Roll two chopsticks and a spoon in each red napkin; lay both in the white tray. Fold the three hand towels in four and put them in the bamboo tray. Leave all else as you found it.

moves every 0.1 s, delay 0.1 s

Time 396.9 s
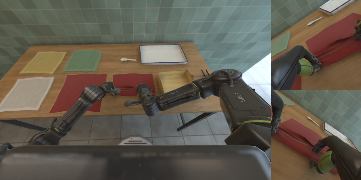C557 R511640331487595528497472596029t515525624i524568625m506570625r490540566l478539560e588575306 L469639334517598503503503400000t515456624i524454624m507450625r490457556l478458551e409616255 E500557

R501500502502501501500t500504500i500495500m500496500
R501501502502501501500t500504500i500497500m500496500
R500501502502500500500i500498500m500496500
R500501502502500500500t500501500m499500500
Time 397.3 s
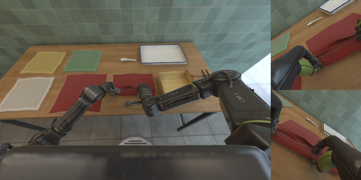C557 R511640332487594531498469595021t515528624i524563625m507566625r490540566l478539560e588576305 L469639334517598503503503400000t515456624i524454624m507450625r490457556l478458551e409616255 E500557

Rt500507498i500496499m500497499r500500498l501500499
Rt501513496i499494498m500495498r500500497l501500497
Rt501514496i499494498m500493498r500500497
Rt501510498m500494499r500500497l501500497
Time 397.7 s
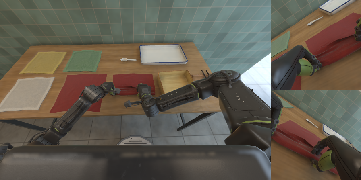C557 R511639332486594532498467594014t516533623i523560624m506565624r490540564l479539558e588576305 L469639334517598503503503400000t515456624i524454624m507450625r490457556l478458551e409616255 E500557

Rt500502500i500499500m500498500r500500497
Rt500503499i500499500m500498500r500500497l500501498
Rt500505499i500498500m499497500
Rt500507498r500501498l500501498
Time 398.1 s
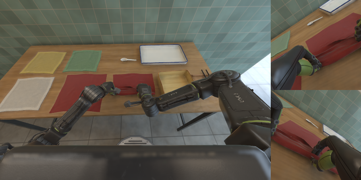C557 R511639332486594532498467594012t516534623i523558624m506563624r490540560l479540554e588576305 L469639334517598503503503400000t515456624i524454624m507450625r490457556l478458551e409616255 E500557

Rt500508497i500497499m500496499
Rt501509497i500496499m500495499r500501498l500501498
Rt500508498
R501502502497500499500t500502499i500501500m500499500r500500501l500500501
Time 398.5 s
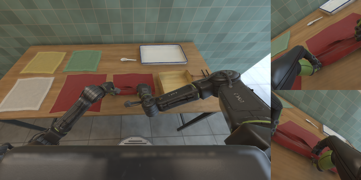C557 R511639333486594533498467594010t516535623i524558624m506563624r490541558l479541553e588576306 L469639334517598503503503400000t515456624i524454624m507450625r490457556l478458551e409616255 E500557

R501501504495500498500t499494501i500509501m500505501r500499504l500500503e499493503
R501501505495501499500t499488501i500513501m500509501l500499503e499491504
R500499505496501499500t499489501i500511501m500508501l501497504e499493503
R500498505496500499500t500492500m500506500r500500502l501498503
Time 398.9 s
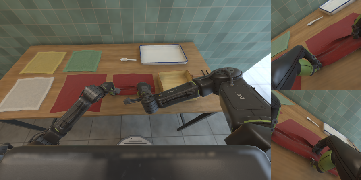C557 R511639334488595527498472596027t515526624i524568625m506569625r490540562l478540555e588574306 L469639334517598503503503400000t515456624i524454624m507450625r490457556l478458551e409616255 E500557

R500497504496500499500t500497500m500503500
Rm500500501r500500502l500500501
R500498500t500501501r500500502l500500501
Rt500501500m500499500
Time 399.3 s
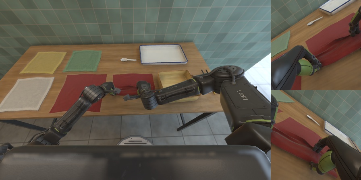C557 R511639335489597523498477597035t515521624i524571626m506572626r491540564l479538558e588572307 L469639334517598503503503400000t515456624i524454624m507450625r490457556l478458551e409616255 E500557

Rr499500502l500501501
hold
R500499499499500500500r500500501
R500500500497500500500
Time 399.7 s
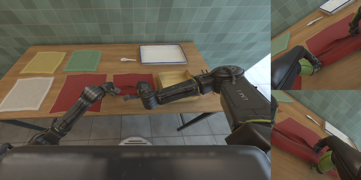C557 R511639335489597523498477597034t515522624i524571626m506572625r490540566l479539559e588572307 L469639334517598503503503400000t515456624i524454624m507450625r490457556l478458551e409616255 E500557

R500500501496500499500
R500499500495500499500
R500499500495500500500
R500500500495500500500
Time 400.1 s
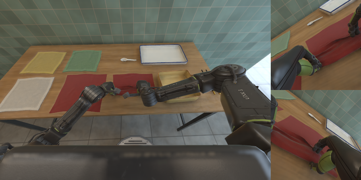C557 R511639335490598516498483599034t515522624i524571626m506572625r490540566l479539559e588571307 L469639334517598503503503400000t515456624i524454624m507450625r490457556l478458551e409616255 E500557

R500500500495500500500
R500500500495500500500m500499500
R500500500496500500500
hold
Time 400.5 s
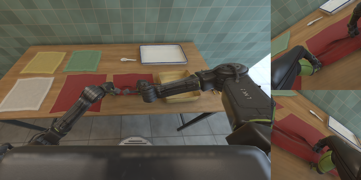C557 R510639335490599509498491600035t515522624i524571626m506572625r490540566l479539559e588570307 L469639334517598503503503400000t515456624i524454624m507450625r490457556l478458551e409616255 E500557

Rm500498500
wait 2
R501501498501499500500t501498501i500503500m499501500
R501502497503499501500m499502500
R500502497504500502500t501498501
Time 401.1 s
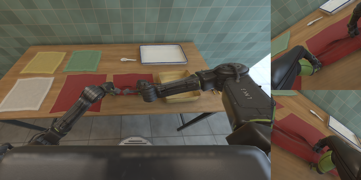C557 R511640335489599510497490599037t515520625i524573626m506573625r490540566l479539559e589569307 L469639334517598503503503400000t515456624i524454624m507450625r490457556l478458551e409616255 E500557

R500501498504500502500t500499500e499501500
hold
Rt499500499m501501500
hold
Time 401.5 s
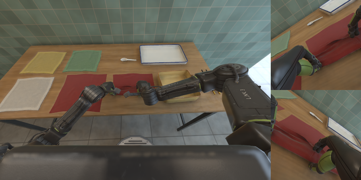C557 R510640335487598514497486599040t515519625i524574626m506574625r490540566l479539559e589570307 L469639334517598503503503400000t515456624i524454624m507450625r490457556l478458551e409616255 E500557

hold
R500499500501500500500t500505500i500494500m500496500
R500499502
R500499503501500500500t500505500i500494500m500495500
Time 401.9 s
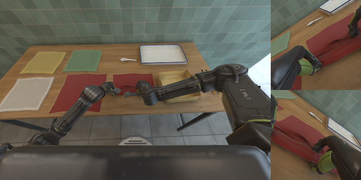C557 R510640335488598514497485599035t515522624i524571626m506573625r490540566l479539559e589570307 L469639334517599503503503400000t515456624i524454624m507450625r490457556l478458551e409616255 E500557

R500499502t500505500m500495500
R500499502501500500500t500501500m499500500
R500499502t500506499i500496499m500498499r500500499
Rt501511498i499493499m500495499r500500497l500500498
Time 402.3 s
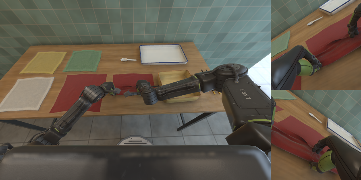C557 R510640337488598516497484599030t515524625i524567626m506570625r490540566l479539559e589570307 L469639334517598503503503400000t515456624i524454624m507450625r490457556l478458551e409616255 E500557

Rt501513497i499493498m500494498l501500497
Rr500500497
Rt501511497i499494498m500494498r500500497l501501497
Rm500493498r500500497
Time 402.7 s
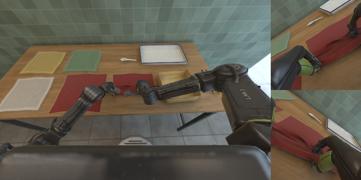C557 R510640337488598516497484599025t515527624i524564625m506570625r490540562l479539556e589570307 L469639334517598503503503400000t515456624i524454624m507450625r490457556l478458551e409616255 E500557

Rr500500497l500500498
Rr500500497l500500498
R500500500t501512497l500500498
R500500500497501500500t501513497i499494499m500492497r500501498l500501498
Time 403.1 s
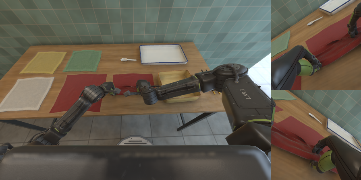C557 R510640337487598516497484599025t515527624i523564625m506570626r491540559l479540553e589570307 L469639334517598503503503400000t515456624i524454624m507450625r490457556l478458551e409616255 E500557

R500500500494501500500
R501500501493500501500r499501499l500501499
R501501501493500501500m499491497r499501499l500501499
R501500501494500501500
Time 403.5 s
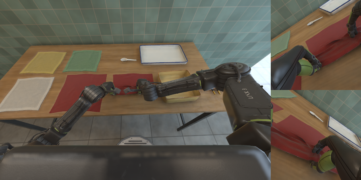C557 R510639337486599509498491600026t515526624i523564625m507570626r490541557l479541552e589569307 L469639334517598503503503400000t515456624i524454624m507450625r490457556l478458551e409616255 E500557

R501500501494500502500r500501499
R501499502495500502500r500501499
R501499502496500502500r500502499
R501499502t501515496i500494498
